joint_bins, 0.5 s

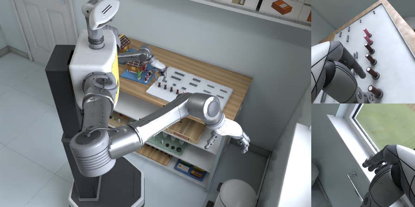R joints 78 108 -66 127 86 -61 46, 543 -444 496, 0 0 -100, 100 0 0, 104, tips 9 -10 133, 25 112 135, 7 113 135, -11 113 131. L joints -27 34 11 127 47 -61 -13, 372 457 71, 5 -2 -100, -96 28 -5, 17, tips 15 -27 134, 16 -75 136, 7 -47 80, -11 -44 71. Torso joints 842. Base. Camera 251 -1039 1265, 5 72 -69, 100 -3 4

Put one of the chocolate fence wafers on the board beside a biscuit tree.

128 128 128 128 128 128 128 255 128 128 128 128 128 128 128 128 128 128 128 128 129 123 122 115 125 138 120 43 128 128 128 128 128 128 128 128 128 128 128 128 128 128 128 128
